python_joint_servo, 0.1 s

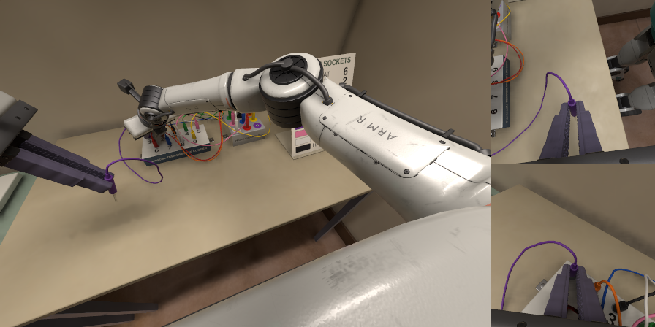R joints 95 -9 -115 49 -98 34 41, 697 143 921, 61 37 -70, 51 -86 -1, 12. L joints 113 60 -95 113 -58 79 -37, 398 165 1046, 0 -43 -90, -100 1 0, 12. Torso joints 338. Base. Camera 142 -26 1304, 61 -22 -76, -34 -94 0
right.servo_j([1.651, -0.155, -2.012, 0.852, -1.705, 0.596, 0.722])
right.gripper.move(0.012)
left.servo_j([1.972, 1.052, -1.665, 1.971, -1.021, 1.375, -0.654])
left.gripper.move(0.012)
torso.move(0.338)
base.move(0.000, 0.000, 0.000)

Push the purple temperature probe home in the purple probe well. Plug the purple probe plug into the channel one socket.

right.servo_j([1.623, -0.162, -2.023, 0.833, -1.714, 0.582, 0.720])
right.gripper.move(0.000)
left.servo_j([1.970, 1.050, -1.666, 1.965, -1.020, 1.376, -0.658])
left.gripper.move(0.000)
